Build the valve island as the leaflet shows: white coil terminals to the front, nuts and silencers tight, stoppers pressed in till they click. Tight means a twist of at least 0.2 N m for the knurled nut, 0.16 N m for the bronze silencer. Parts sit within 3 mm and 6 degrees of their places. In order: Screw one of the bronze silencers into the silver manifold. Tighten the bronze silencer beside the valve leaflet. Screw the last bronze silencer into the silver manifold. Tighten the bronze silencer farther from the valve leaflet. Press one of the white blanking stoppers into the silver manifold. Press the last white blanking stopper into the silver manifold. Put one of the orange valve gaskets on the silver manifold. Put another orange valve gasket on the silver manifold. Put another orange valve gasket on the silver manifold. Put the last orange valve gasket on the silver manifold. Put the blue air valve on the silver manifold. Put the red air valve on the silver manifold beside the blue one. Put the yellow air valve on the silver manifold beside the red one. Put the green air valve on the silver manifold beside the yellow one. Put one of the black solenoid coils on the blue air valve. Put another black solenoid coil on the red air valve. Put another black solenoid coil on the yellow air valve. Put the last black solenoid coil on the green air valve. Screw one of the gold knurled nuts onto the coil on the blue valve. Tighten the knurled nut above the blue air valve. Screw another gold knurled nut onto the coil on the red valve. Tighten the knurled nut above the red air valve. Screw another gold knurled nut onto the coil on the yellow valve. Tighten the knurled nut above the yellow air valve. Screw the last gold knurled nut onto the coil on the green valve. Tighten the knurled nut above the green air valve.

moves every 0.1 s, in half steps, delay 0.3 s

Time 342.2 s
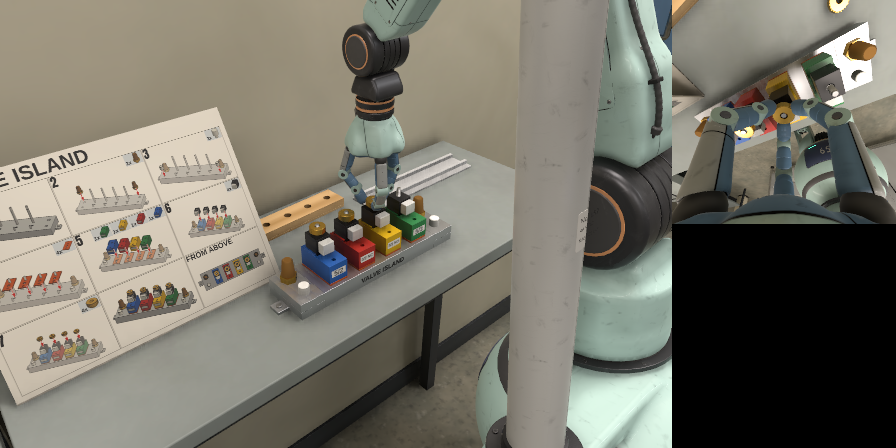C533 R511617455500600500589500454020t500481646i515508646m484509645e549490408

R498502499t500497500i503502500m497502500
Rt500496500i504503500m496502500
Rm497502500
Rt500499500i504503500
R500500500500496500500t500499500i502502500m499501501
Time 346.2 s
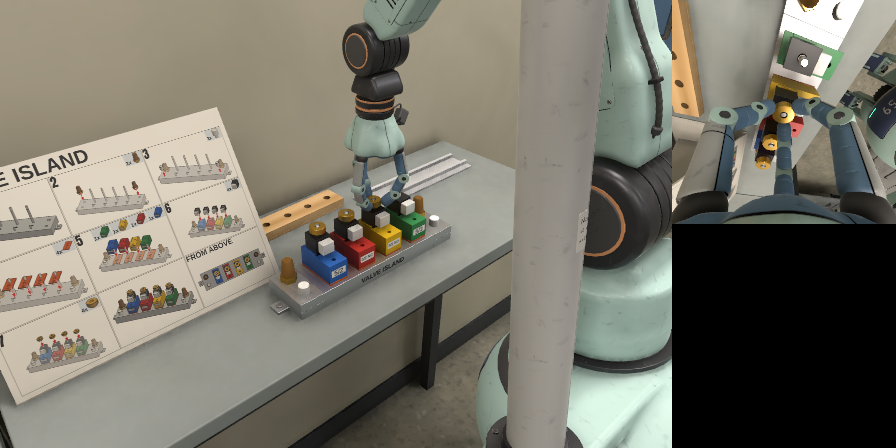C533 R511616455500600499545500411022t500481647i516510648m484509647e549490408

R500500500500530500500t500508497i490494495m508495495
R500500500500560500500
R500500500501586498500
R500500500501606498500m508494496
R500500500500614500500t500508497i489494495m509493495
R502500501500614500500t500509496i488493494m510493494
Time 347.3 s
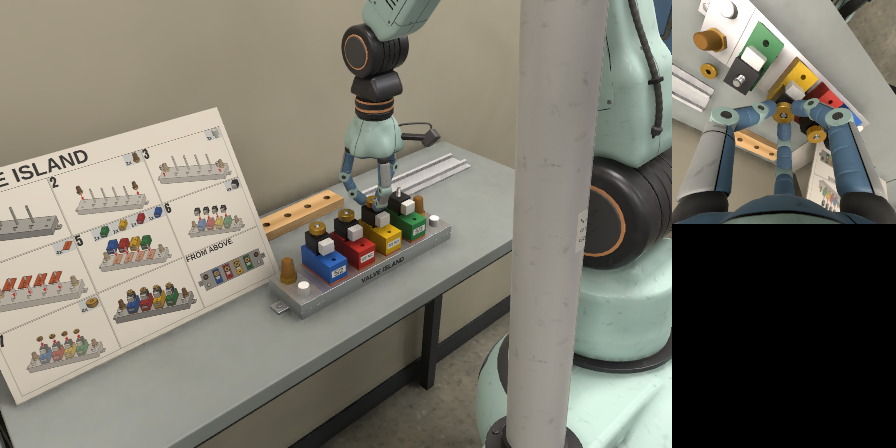C533 R511616455500600500419500441020t500482646i515509646m485509646e549490408

R501500498500616500500
R501500498500616500500
R503500499498618499500
R501500498498616499500
R501500498500614500500
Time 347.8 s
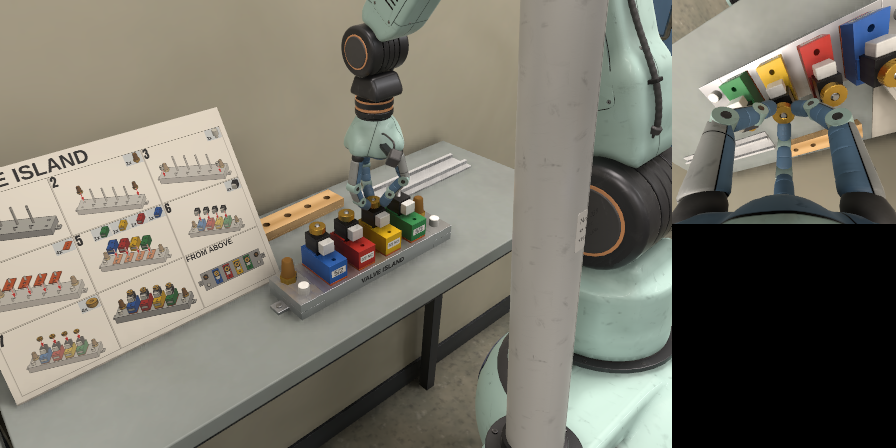C533 R511617455500600500411500546020t500482646i515509646m485509646e549490408

R501500498500614500500
R501500498500618500500
R501500498500616500500
R501500498500616500500
R501500498500616500500
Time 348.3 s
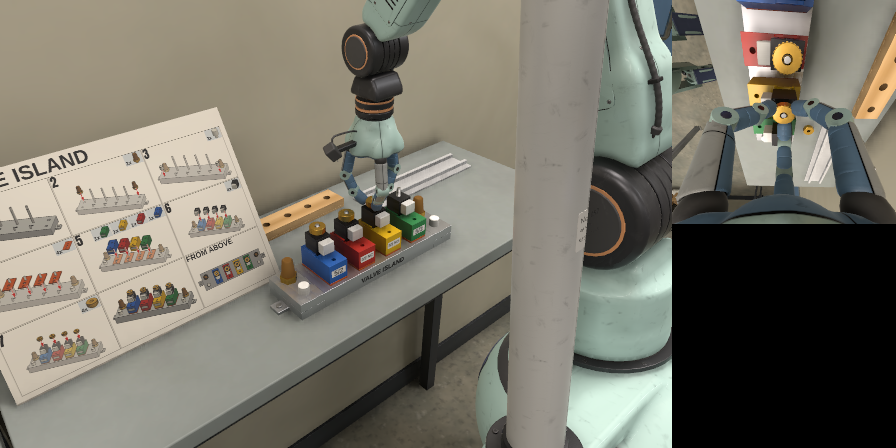C533 R511617455500600500500500600020t500482646i515509646m485509646e549490408

R499500497500618500500
R499500497500618500500
R499500497499616502500
R498500499500618500500i488492493m510491494
R500500500500614500500
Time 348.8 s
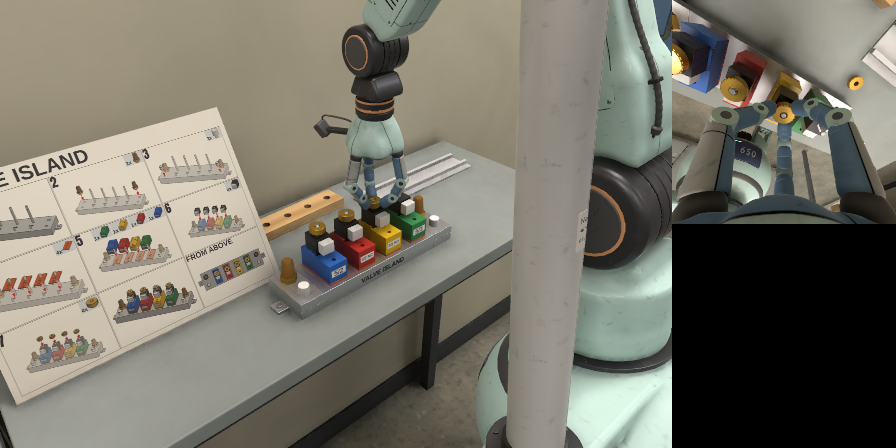C533 R511617455500600500590500544019t500482646i515509646m485509646e549490408

R500500500500596500500
R498500499500572500500t500507497i491494496m507493496
R498500499500542500500t500503499i497498499m503498499
R500498500500518500500t500499500i501501500m499501500
Rt500497500i503502500m497502500
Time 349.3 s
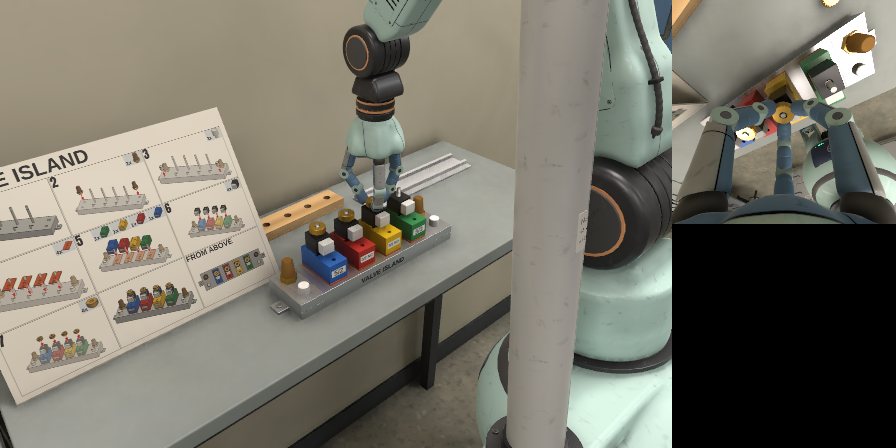C533 R511617454500600500585500448019t500481646i515508646m485509646e549490408

Rt500496500i504503500m496502500
hold
Ri503502500m497502500
R500500500500494500500t500499500
R500500500500470500500t500499500m498501500
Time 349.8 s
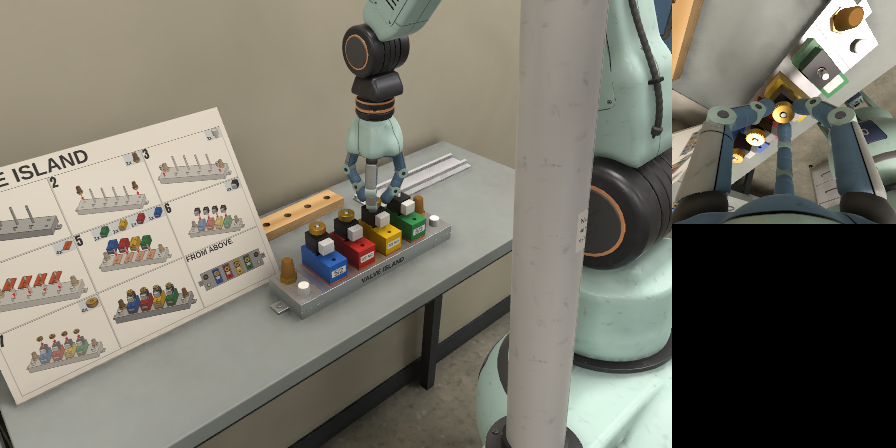C533 R511616454500600500578500437028t500478646i519511647m482511646e549490408

R500500500500442500500t500499500
R500500500500412500500
R500502500500392500500
R500502500500386500500t500499500
R500500500500386500500
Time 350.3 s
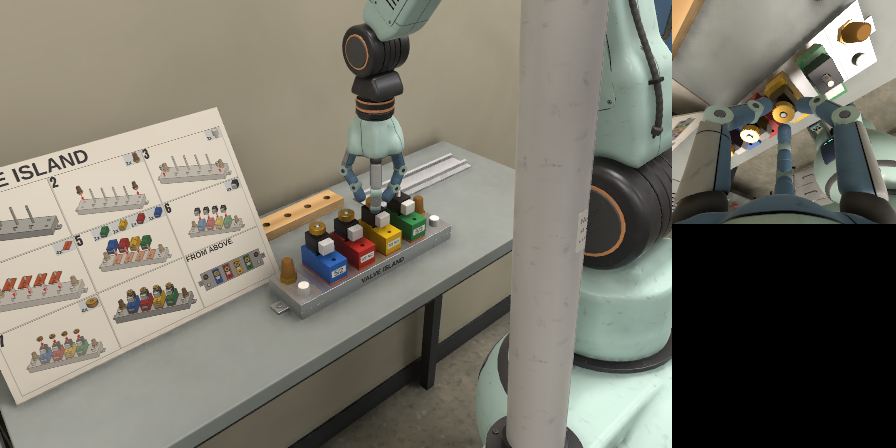C533 R511616454500600500593500464033t500476646i521512647m479513646e549490408

R500500500500382500500
R500500500500382500500
R500500500500384500500
R500500500499386502500
R500500500499386502500
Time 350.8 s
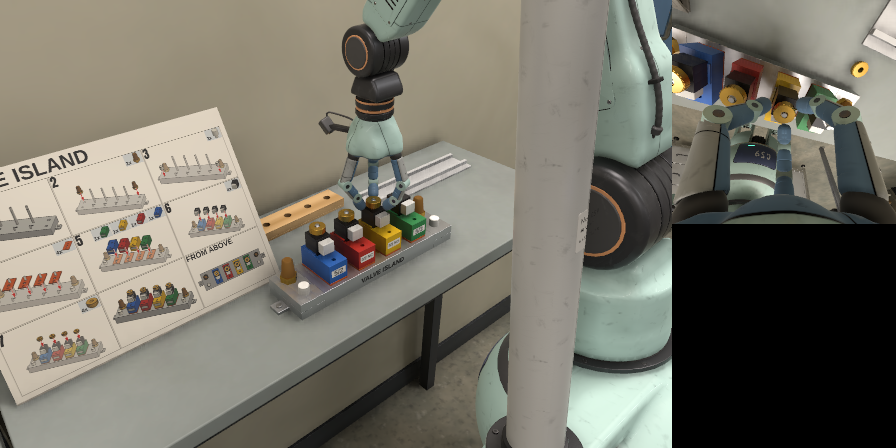C533 R511617454500600500574500567034t500475646i521512647m479513646e549490408

R500500500500384500500
R500500500500386500500
R500500500500386500500
R500500500502384501500
R500500500502384501500
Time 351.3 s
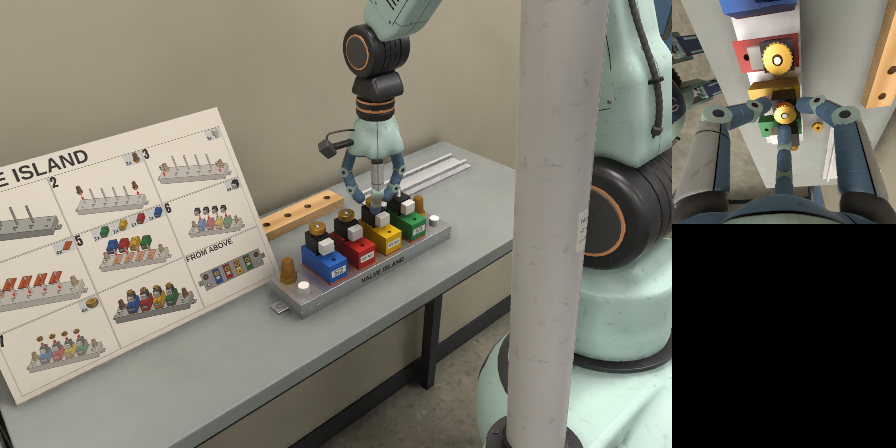C533 R511617454500600500474500597034t500475646i521512647m479513646e549490408

R500500500500382500500
R500500500500384500500
R500500500500384500500
R500500500500384500500
R500500500502382501500
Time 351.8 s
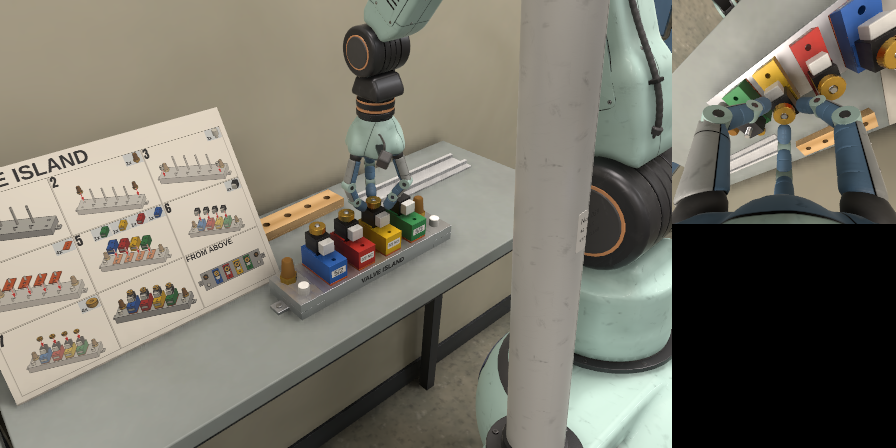C533 R511617454500600500402500520034t500475646i521512647m479513646e549490408

R500500500502386501500
R500500500500384500500
R500500500500384500500
R500500500502384501500
R500500500502388501500
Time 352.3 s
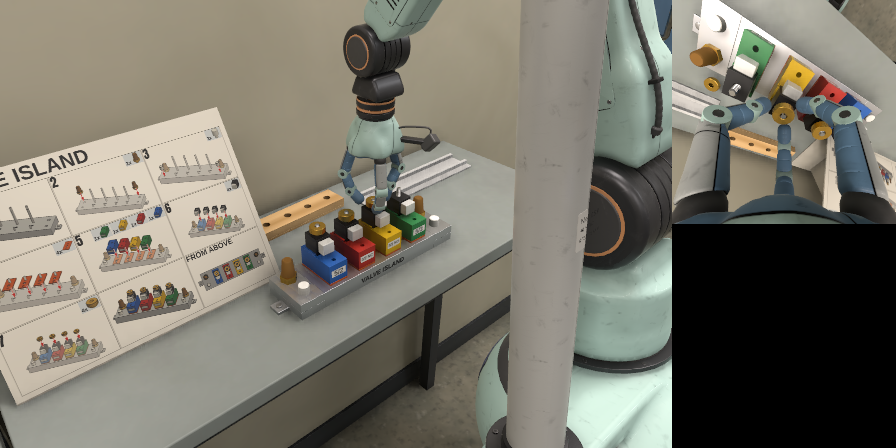C533 R511617454500600500438500421034t500475646i521512647m479513646e549490408

R500500500500404500500
R500500500500426500500t500504500i495497500m504497500
R500500500500456500500
R500500500500482500500t500504500
Rt500504500i495497500m504498500
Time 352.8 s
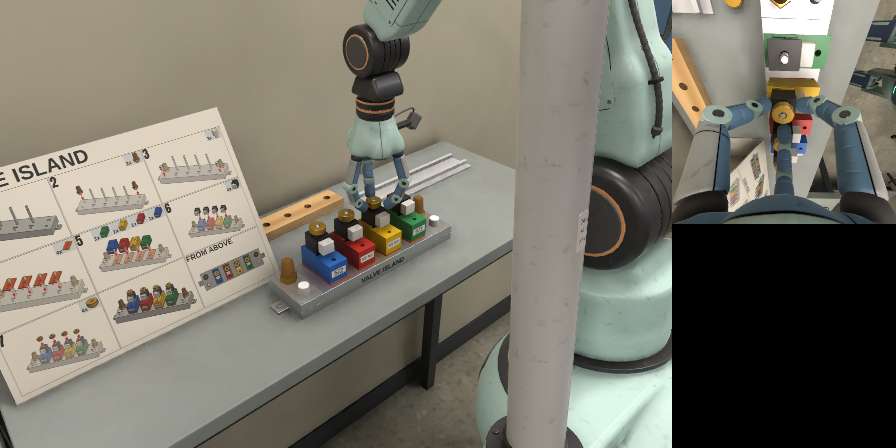C533 R511617454500600499533500406033t500475646i521512647m479513646e549490409

Rt500504500i495497500m504498500
Rt500499500i500500499m504498500
Rt500502499i496498498m502499499
R500500500500506500500t500506498i491495496m506496497
R500500500500530500500t500508497i489494495m508495495
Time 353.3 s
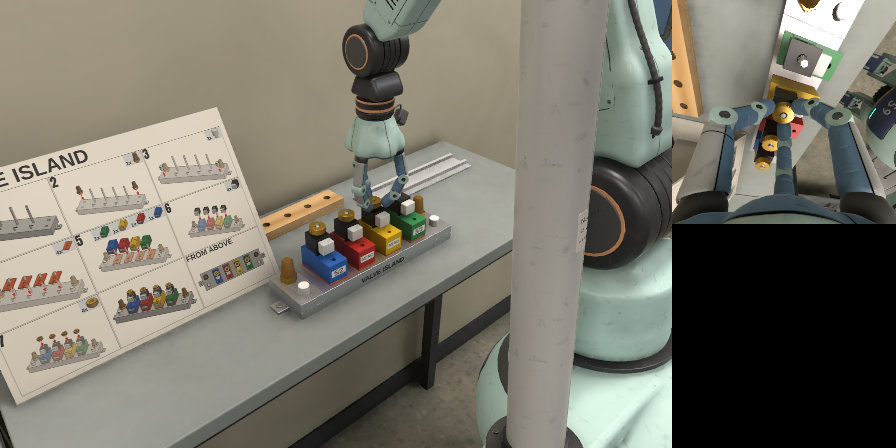C533 R511617454500600499546500411022t500479647i516509648m484509647e549490409

R500500500500558500500
R498500499500586500500
R500500500500606500500t500507497i489495495m508495496
R500500500500614500500t500508496i488494494m509494495
R500500500500616500500t500509496i487494493m511493494
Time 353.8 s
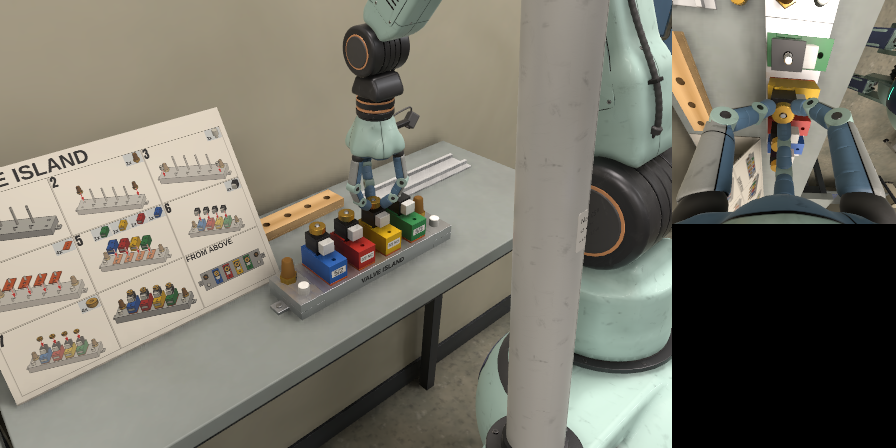C533 R511617454500600500505500400020t500481646i516508647m485509646e549490408

R500500500498618499500i486493493
R500500500498616499500
R500500500500614500500
R500500500500614500500m512492494
R502500501498616499500
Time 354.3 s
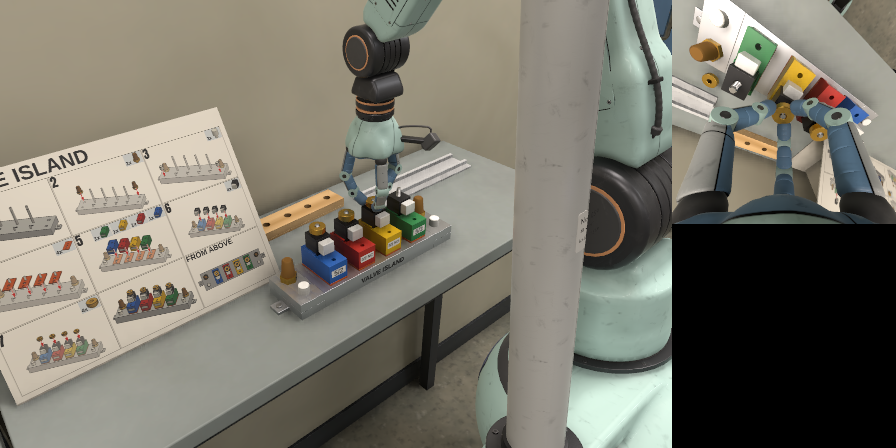C533 R511617454500600500413500451020t500481646i515508646m485509646e549490409

R502500501498614499500
R502500501500614500500
R503500499500618500500
R501500498500618500500
R501500498498616499500
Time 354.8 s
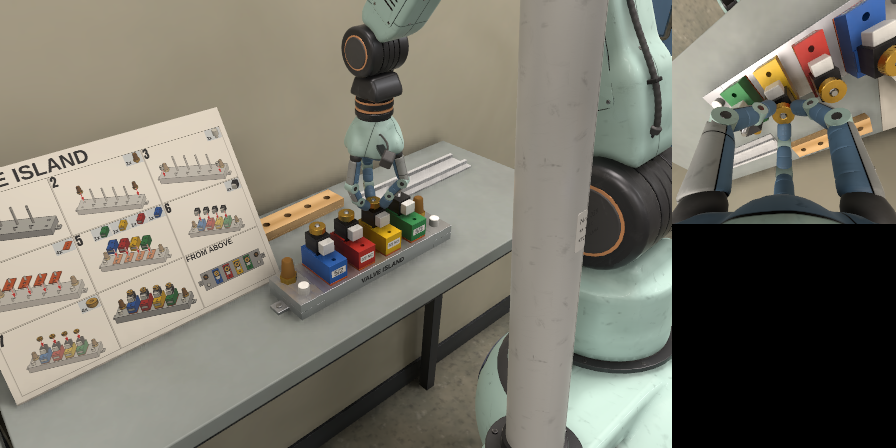C533 R511617455500600500416500554020t500482646i515508647m485509646e549490409

R503500499498616499500
R503500499500614500500
R501500498500614500500i486495493
R501500498500614500500
R501500498500618500500
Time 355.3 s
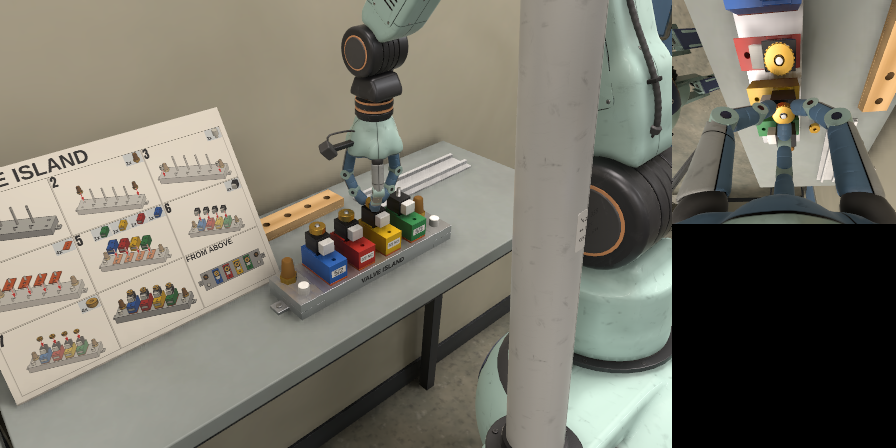C533 R511617455500600500513500599020t500482646i515508647m485509646e549490409

R501500498500616500500
R501500498500614500500
R501500498500618500500
R501500498499616502500
R499500497499612502500
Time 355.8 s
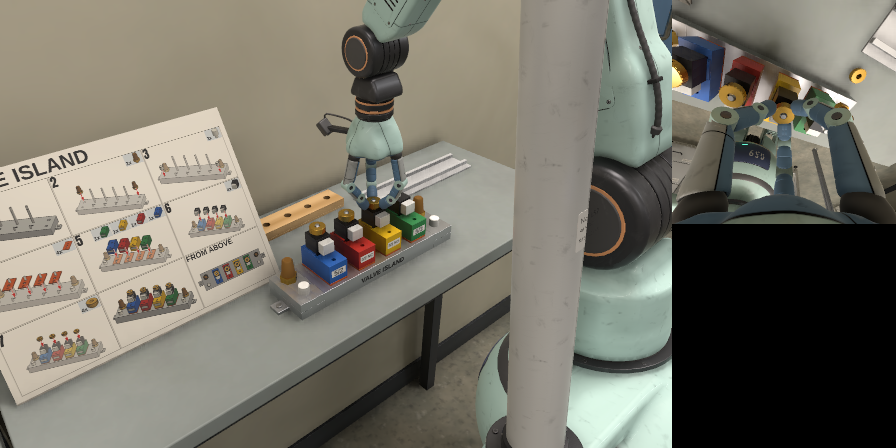C533 R511617455500600500594500534020t500482646i515509647m485509646e549490409

R499500497498596499500
R499500497498574499500t500506497i489496495m509493495
R499500497500544500500t500502499i496499498m503498498
R499500497500516500500t500499500i501500500m499501500
R498500499500504500500t500497500i502502500m497502500
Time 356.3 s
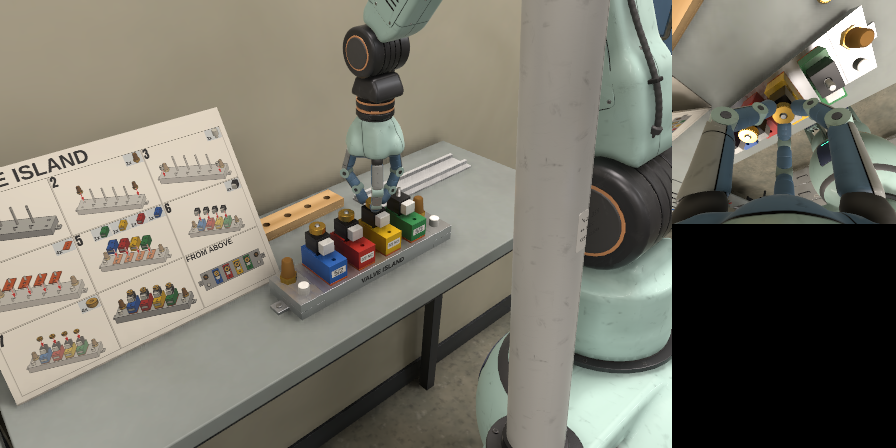C533 R511617455500600500582500443020t500481646i515509647m485509646e549490409

R500500500t500495500i503503500m495502500
Rt500495500i505504499m495502500
Rt500497500
R500500500500496500500i502502500
R500500500500474500500i501500500
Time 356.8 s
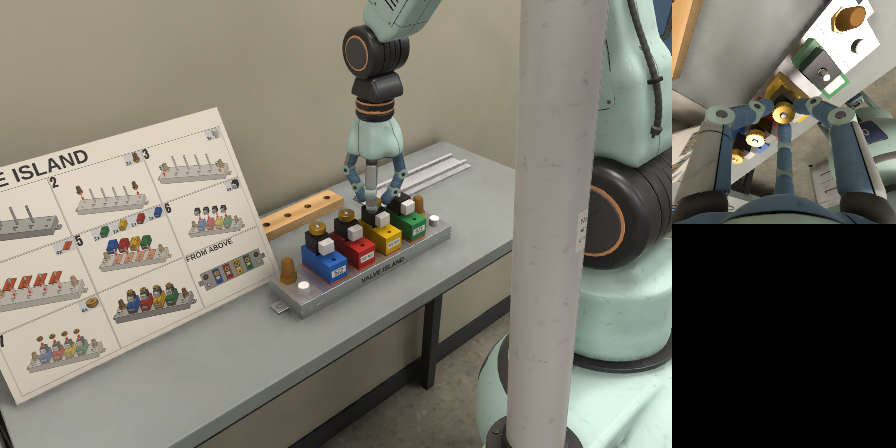C533 R511617454500600500578500437030t500476646i520511647m481512646e549490409

R500500500500448500500m499500500
R500500500500424500500
R500500500500408500500
R500500500500402500500
R500500500502398501500
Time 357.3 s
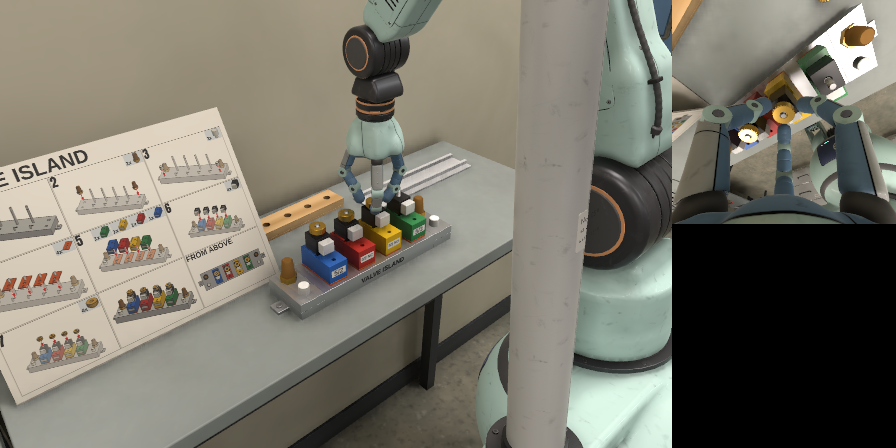C533 R511617454500600500595500469034t500475646i522512646m479512646e549490409

R500500500502398501500
R500500500500398500500
R500500500500398500500
R500500500500400500500
R500500500500400500500
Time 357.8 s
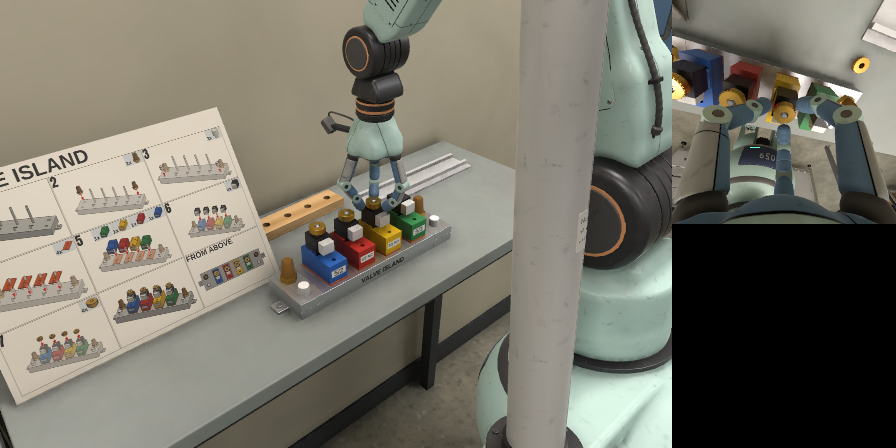C533 R511617454500600500580500560034t500475646i522512646m478512646e549490409

R500500500500400500500
R500500500500400500500
R500500500500402500500
R500500500500418500500
R500500500500436500500t500504500i496498500m504498500
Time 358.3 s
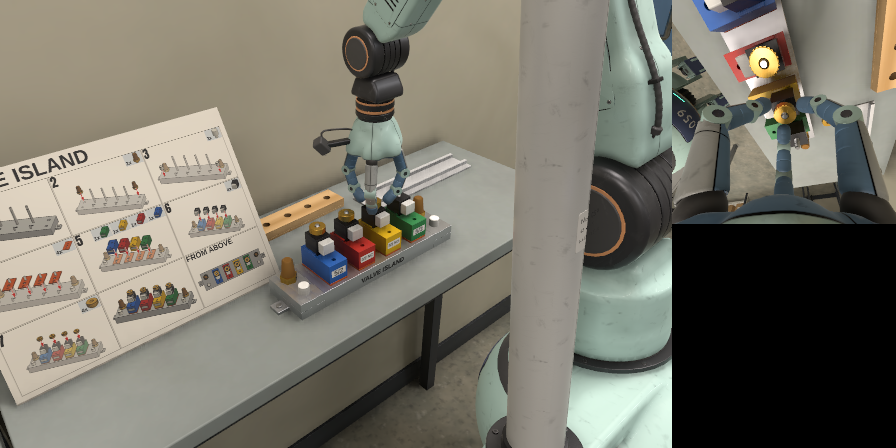C533 R511617454500600500496500600034t500475646i522512646m478512646e549490408

R500500500500462500500
R500500500500486500500i496498500
Rt500504500i496498500m504498500
Ri496498500m504498500
Rt500504500i496498500m499500500
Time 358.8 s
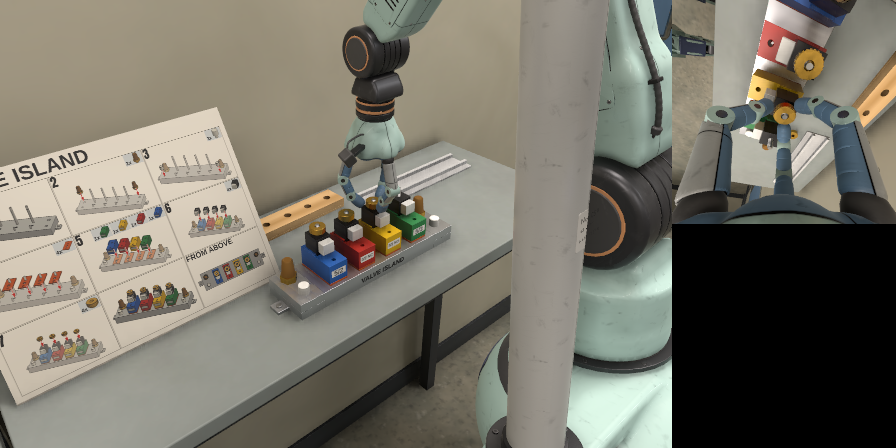C533 R511617454500600500448500586027t500479646i519510646m482511646e549490408

Rt500504501i500501500m499500500
R500500500500504500500t500499500i498499499m503499499
R500500500500526500500t500504498i492495496m510495496
R499500502500552500500t500508495i486492493m515491493
R500500500500576500500i487494494m512492494
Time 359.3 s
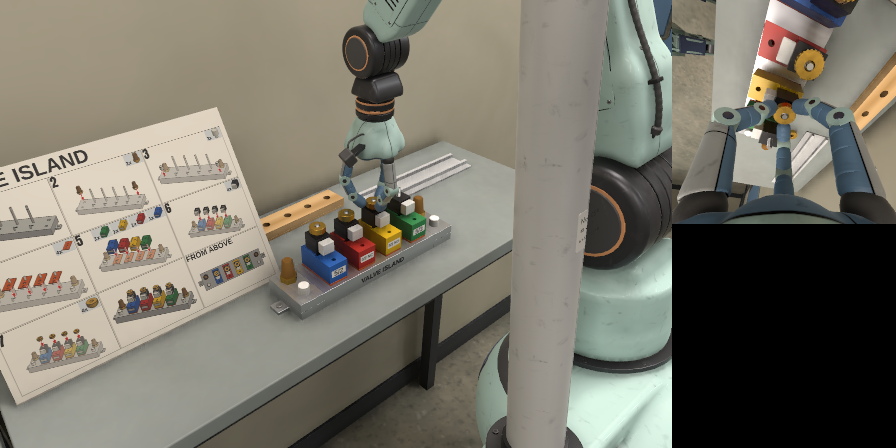C533 R511617454500600500450500586023t500482647i517510647m482510647e549490408

R500500500500592500500
R500500500500598500500t500509496i486494493m512493494
R500500500500600500500t500510495i484493492m514492492
R500500500500600500500t500512495i482493491m515491492
R500500500500602500500
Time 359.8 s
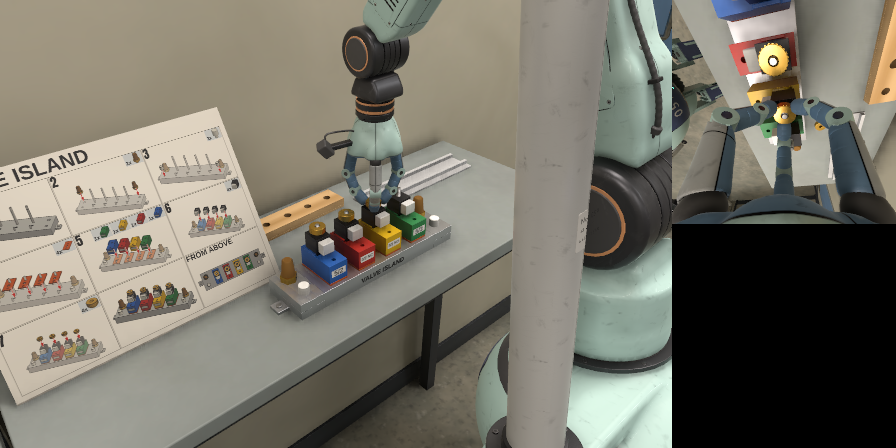C533 R511617455500600500520500598020t500483646i516508646m484509646e549490409

R500500500500602500500
R500500500499602502500
R500500500499602502500
R502500501498600499500
R502500501498600499500
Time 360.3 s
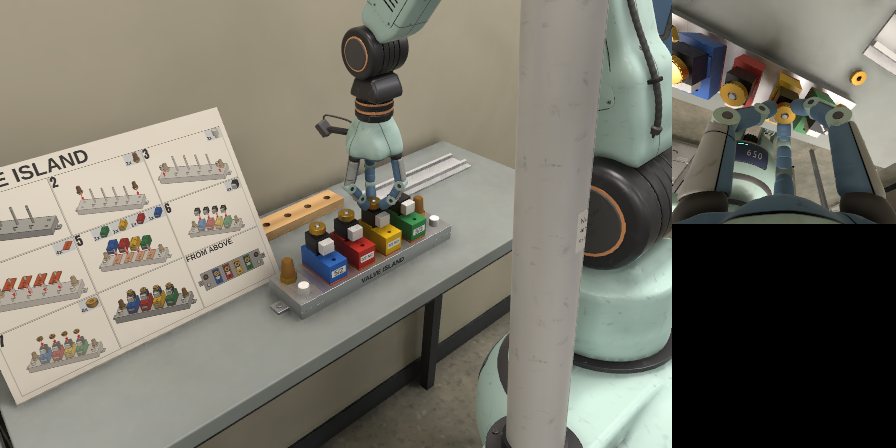C533 R511617454500600500592500539019t500483646i516508646m485509646e549490409

R501500498500598500500
R501500498500584500500
R503500499498564499500t500507497i488496495m509494496
R502500501499538497500t500503499i495499499m502498499
R503500499501516498500t500499500i500502500m498500500
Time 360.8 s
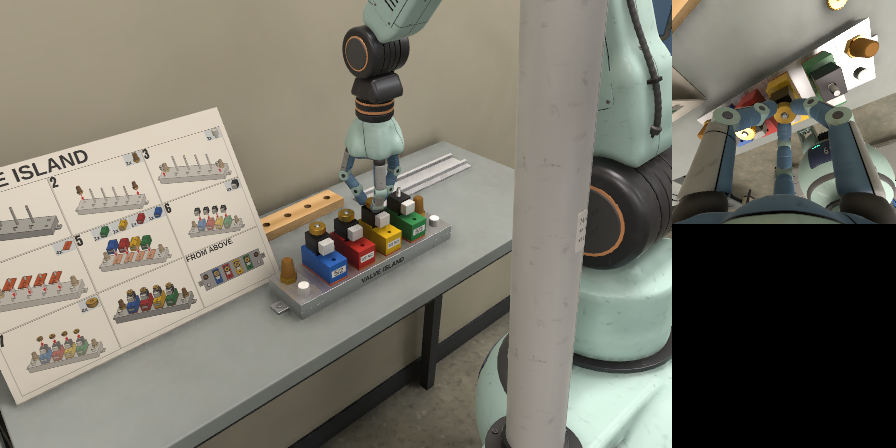C533 R511617454499600500588501452019t500483646i517507646m486509646e549490409

Rt500498500i502503500m496500500
Rt500496500i504504500m495501500
R500500500t500495499i504505500m495502500
Rt500495499
R500500500500498500500t500498500
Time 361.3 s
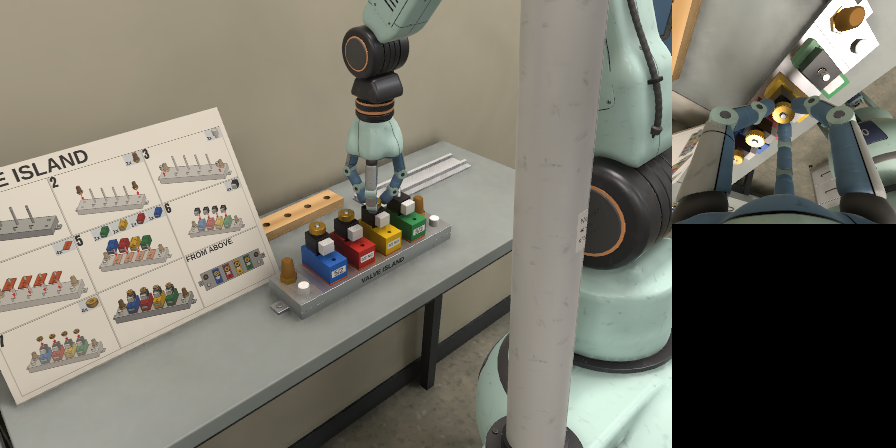C533 R511617454500600500577500437026t500478647i519509646m482511646e549490409

R498500499500480500500
R497500501500456500500
R497502501500432500500
R500502500500412500500
R500500500499404502500
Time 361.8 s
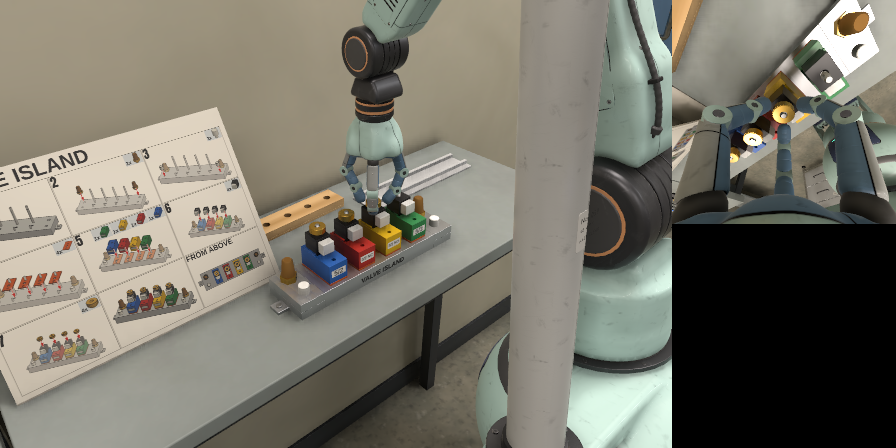C533 R511617454500600500587500450034t500475647i522512647m479512646e549490409

R500500500499404502500
R500500500500402500500
R500500500500404500500
R500500500500418500500
R500500500502434501500t500504500i497498500m503498500
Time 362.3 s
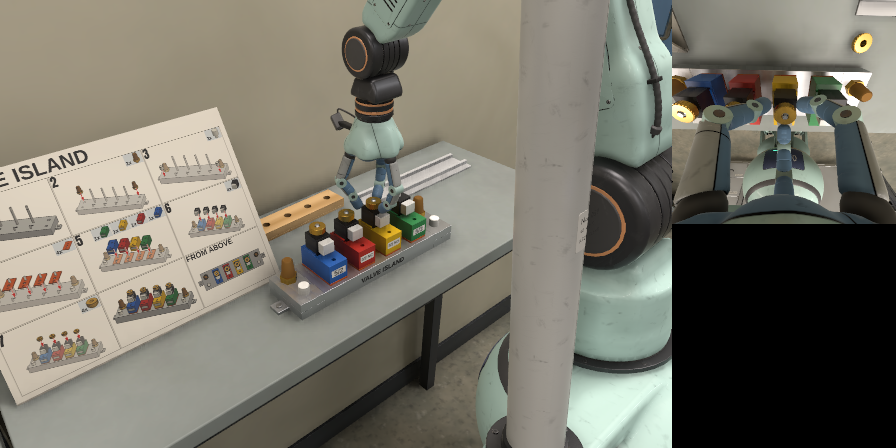C533 R511617454500600500593500536034t500475647i522512647m479512646e548491409

R500500500500458500500t500505500i496498500m504498500
R500500500500482500500t500505500i496498500m504498500
R500500500t500505500i495498500m504498500
Rt500505500i496498500m504498500
R500500500500500500500t500505500i496497500m500499500
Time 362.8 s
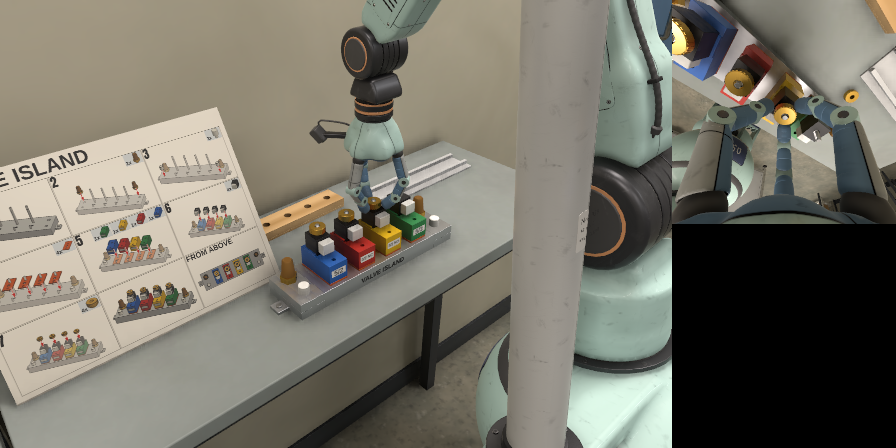C533 R511617454500600500563500577026t500480647i519511647m482511646e548491409

R500500500t500506497i492495496m507495496
Rt500513493i483490490m518490490
R500500500500502500500t500517490i479488486m522487486
R500500500500504500500t500514493i482490489m519489489
R500498500500514500500
R503498499500524500500
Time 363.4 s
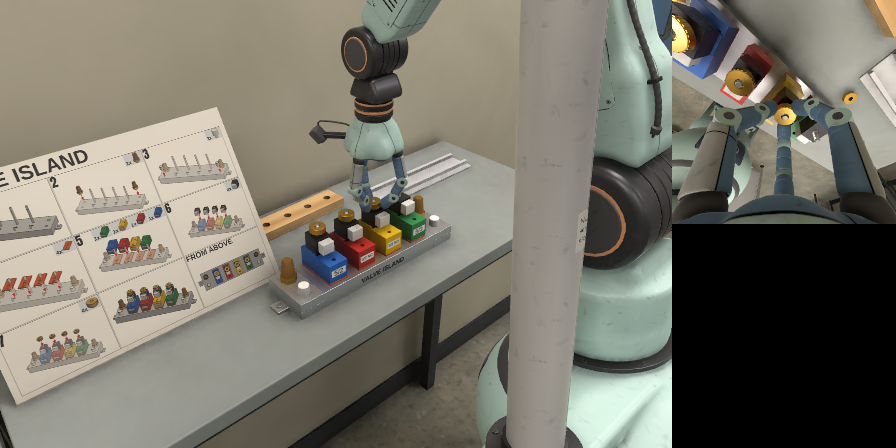C533 R511617454500600500563500578019t500484646i515509646m484509646e549491409

R500498500500538500500
R500498500500550500500i481493489
R500498500500548500500
R500498500500542500500t500515492i476495487m517484487
R500500500500552500500t500517490i473495485m519481485
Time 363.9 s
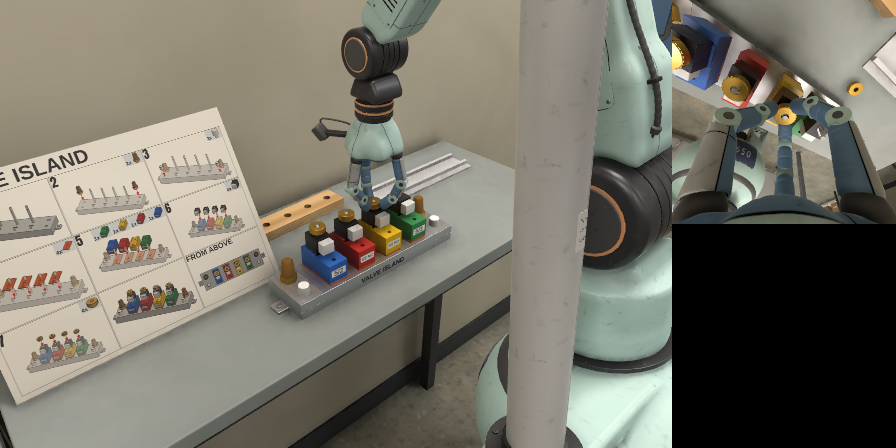C533 R511617454500600500580500560018t500484646i517506646m486511646e548491409

R500498500500570500500t500519489i470494483m521479483
R500498500500576500500t500518490i470495483m520478483
R503498499500576500500i470496483
R503498499500570500500i469498483m519476483
R501498498500562500500i468500483m518475483
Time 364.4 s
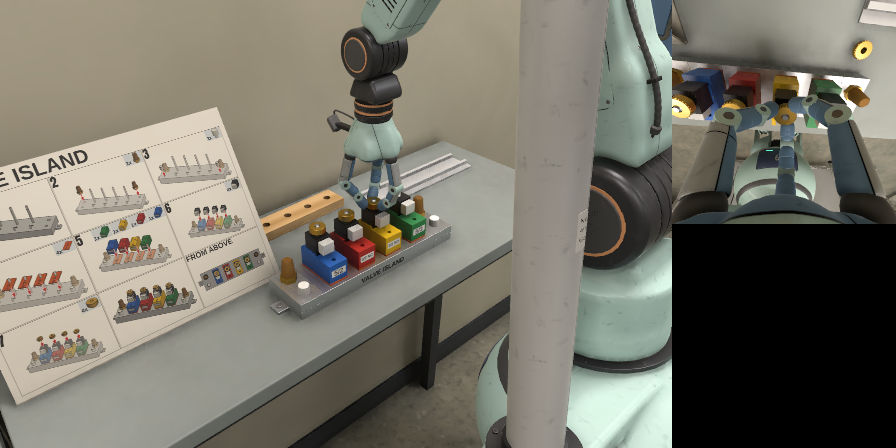C533 R511617455500600500599500510018t500485645i518504646m488513646e548491409

R503498499500554500500m517473483
R503498499498544499500t501518490i467503483m515471483
R503498497498532499500
R502498496500524500500t501518490i467505484m514469483
R500498496500516500500t501519489i468506484m513467482
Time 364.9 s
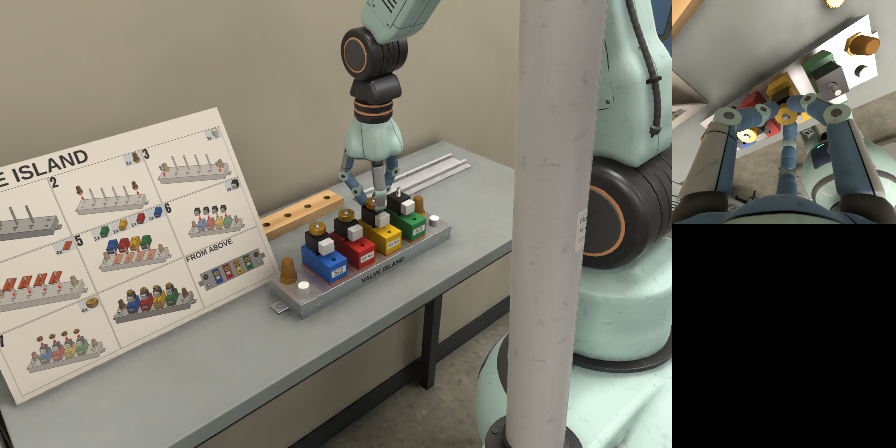C533 R511618455500600500589500454019t500484645i518502645m490515645e548491409

R498498495500510500500t501520489i473499485
hold
Rt501521488i474498486m513467482
hold
Rt501521488i475498486
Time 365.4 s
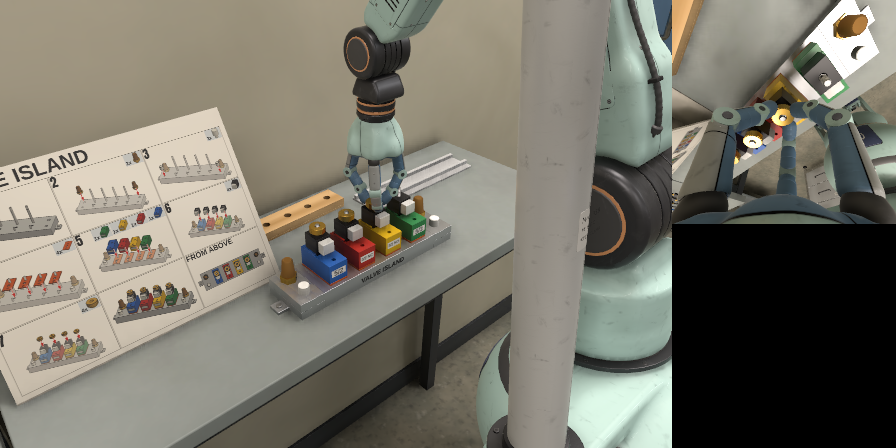C533 R512617455500600500580500440018t500483646i513509645m489515645e549491409

Rt501518491i478498489m516473484
Rt500508497i491498496m507488495
Rt500499500i500501500m499500500
Rt500497500i502502500m497501500
Rt500496499i502503499m495501500
Rt500495500i503504500m493500501
Ri504504500m492498501
Ri504503501m494497501
Ri502501501
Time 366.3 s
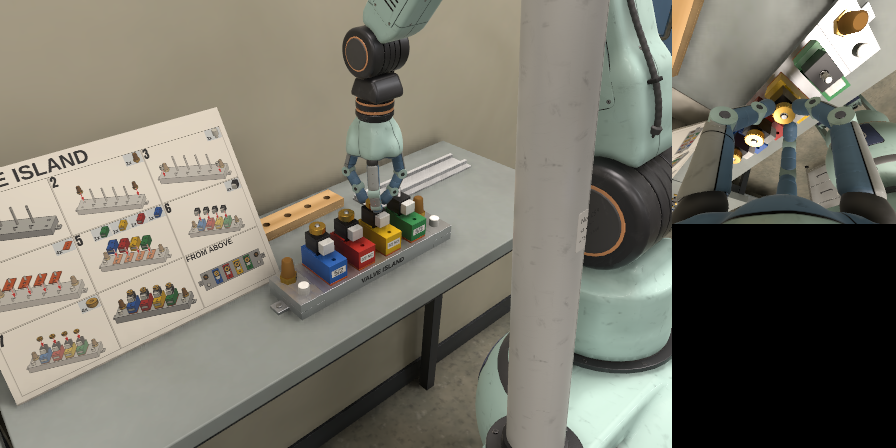C533 R511617454500600500580500440026t500479646i518510646m486516645e549490409

Rt500499500
Ri500499500m499499500
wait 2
R500500500500474500500
R500500500500444500500
R500500500500420500500
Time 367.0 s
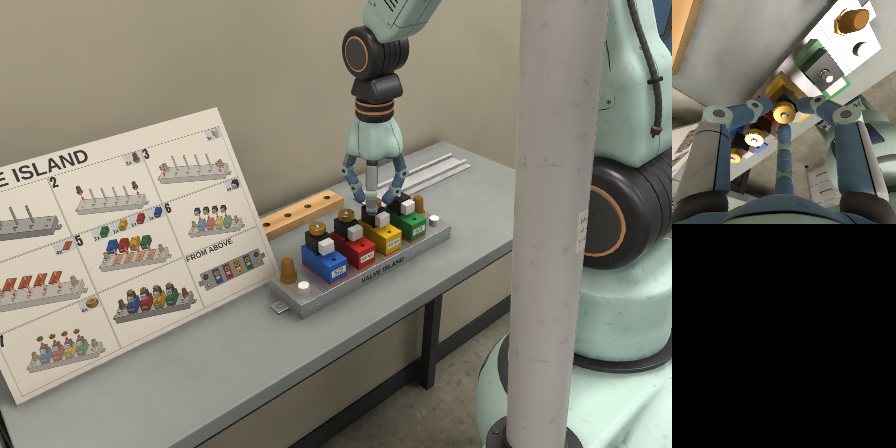C533 R511617454500600500580500440034t500475646i522513646m479513647e549490409

R500500500500402500500
R500500500500398500500
R500500500500398500500
R500500500502412501500
R500500500502432501500t500505500i496498500m504497500
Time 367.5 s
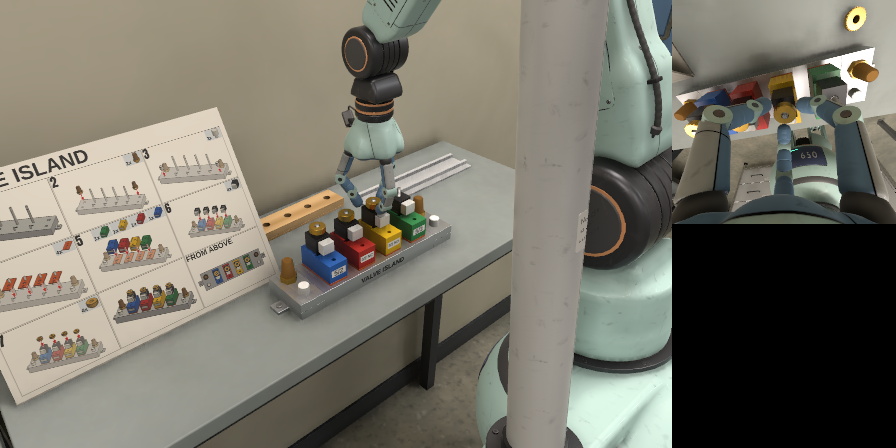C533 R511617454500600500599500513034t500475646i522512646m479513647e549491409

R500500500500462500500
R500500500498484499500t500505500i496498500m504498500
Rt500505500i496498500m504498500
Rt500505500i498499500m504498500
Rt500505500i501500500m501500500
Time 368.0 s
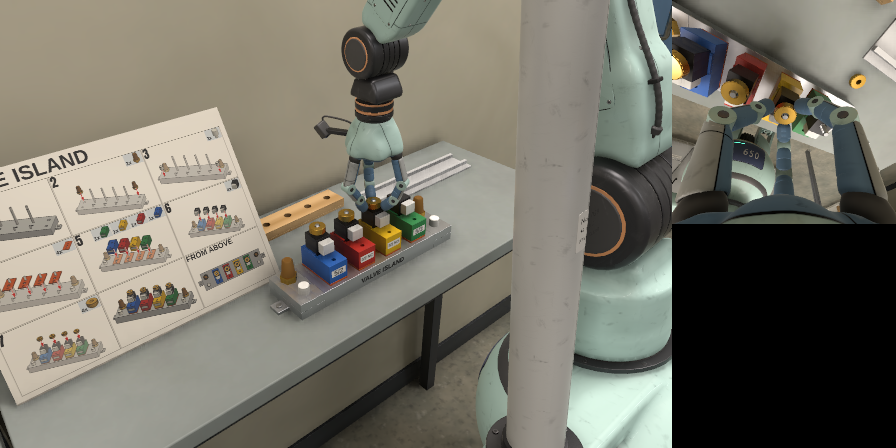C533 R511617454500600500579500562025t500480646i518511647m482510647e549491409

Rt500504498i494496497m506497497
Rt500511494i483490491m516491491
R500500500500502500500t500518490i474485484m525485484
R500500500500506500500t500520488i473485482m526485482
R500500500500516500500t500519489i475485483
R500500500500526500500
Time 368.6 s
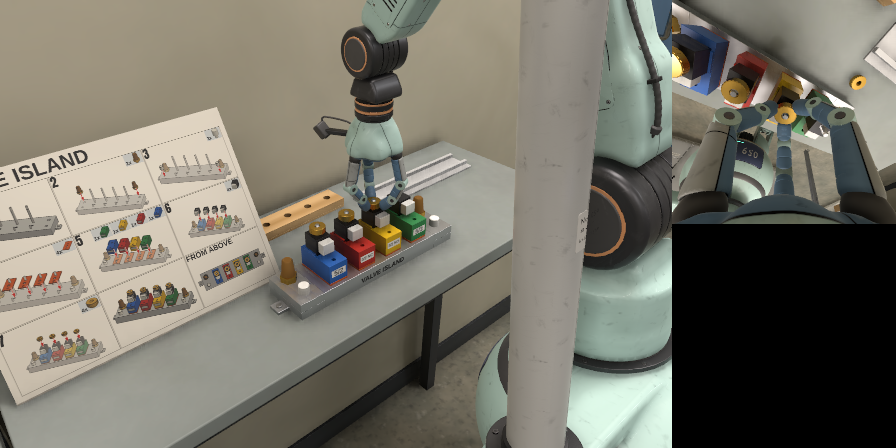C533 R511617454500600500579500561019t500484646i516510646m485509646e549491409

R499498502500530500500
R499498502500536500500i474486483m524485483
R499500502502554501500
R499498502502572501500i472489483m522484484
R498498504500578500500i470492483m520483485
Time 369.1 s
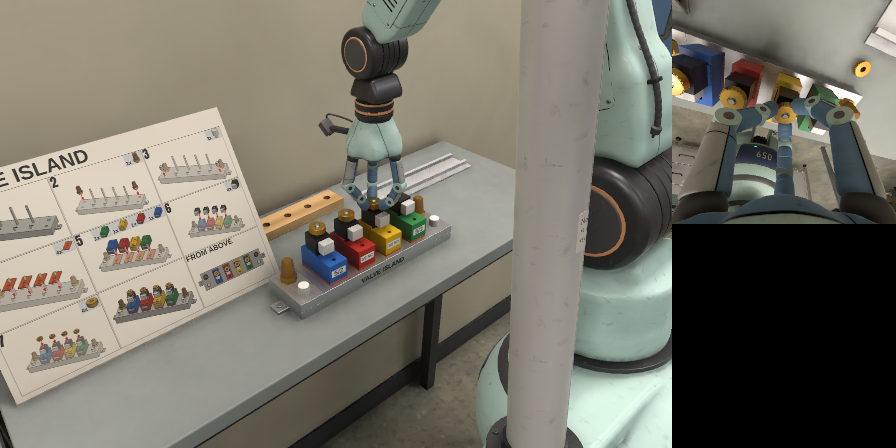C533 R511617454500600499592500540018t500484646i518507646m487510645e548491409

R500500504500576500500i468495483m517481486
R503500503500570500500i468497483m516478486
R503498499498560499500i470500484m517475484
R501498498498550499500t501519489i471503485m515473484
R503498499500540500500t501519489i470506485m513470484
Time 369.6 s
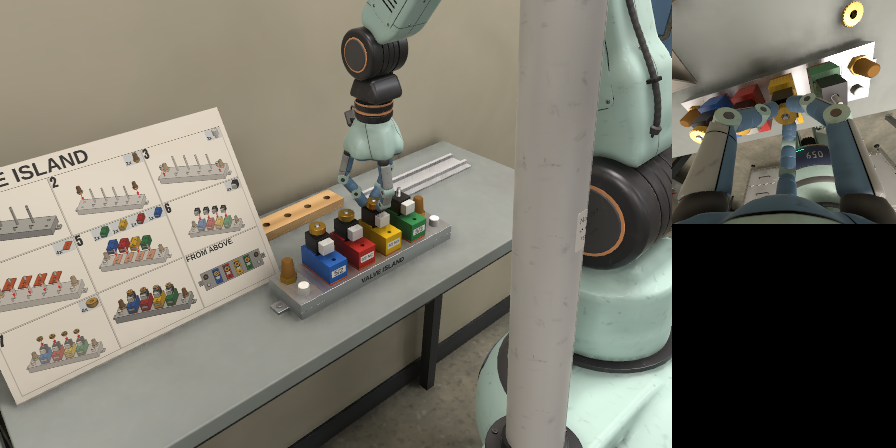C533 R511618455500600500596500474017t500485645i517500645m490515645e549491409

R503498497500532500500t501518490i470508486m512468484
R503498497500524500500t501519489i470510486m511465483
R502498495501514498500t501519489i471512487m510464483
R501498494501508498500t501519489i473513489m511464483
Rt501519489
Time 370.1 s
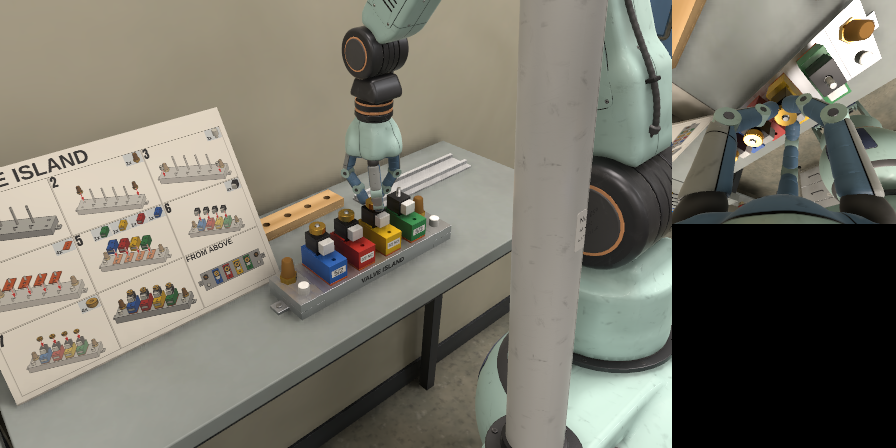C533 R511618455499600500582500443017t500485645i514497643m492517645e548491409

Rt501519489
Rt502519489
Rt502519489
Rt501515492i479509492m510472488
Rt500505498i494501498m505491497
Rt500499500i501501500m499500500
R499498493t500497500i502502500m497501500
Rt500496499i503504500m494502500
